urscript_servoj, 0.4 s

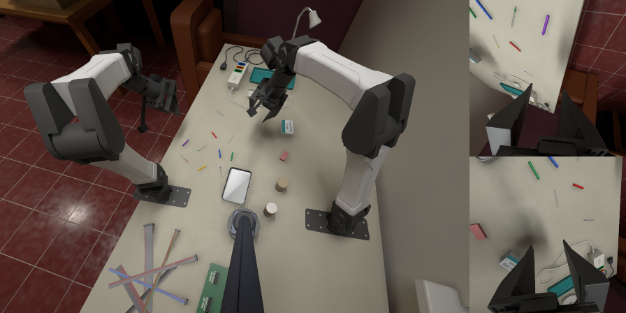R joints 38 26 72 67 84 59, 360 8 892, 14 25 -96, 32 90 28, 55. L joints -19 -9 117 52 60 -26, 338 324 874, 43 -37 -82, 28 92 -27, 55. Camera -95 11 1388, 48 8 -87, 17 -99 0
servoj([0.6668, 0.4466, 1.2634, 1.1646, 1.4608, 1.0286]) # right
rq_move(69) # right
servoj([-0.3316, -0.1542, 2.0473, 0.9096, 1.0532, -0.4584]) # left
rq_move(68) # left

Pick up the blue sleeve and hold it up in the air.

servoj([0.9557, 0.6833, 0.9984, 1.2861, 1.5729, 0.8585]) # right
servoj([-0.2669, -0.0941, 1.9904, 0.9429, 1.0950, -0.5751]) # left
